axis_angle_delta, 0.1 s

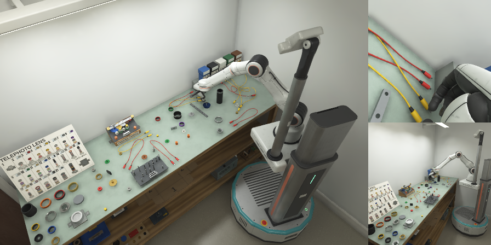R 656 371 847, 9 -22 -97, 99 12 7, 6, tips 25 47 154, 25 88 157, 9 62 105, -14 57 94, -30 55 84. Base. Camera -757 816 2110, 68 -14 -72, -27 -96 -7

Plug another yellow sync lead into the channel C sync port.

position: -0.1 1.0 -1.3; rotation: -0.02 0.01 -1.00 4.0; gripper: 0.6; thumb: -0.1 0.0 0.0; index: 0.0 -0.1 0.0; middle: 0.0 0.0 0.0; ring: 0.0 0.0 -0.1; little: 0.0 0.0 -0.1
base: 0.0 0.0 0.0
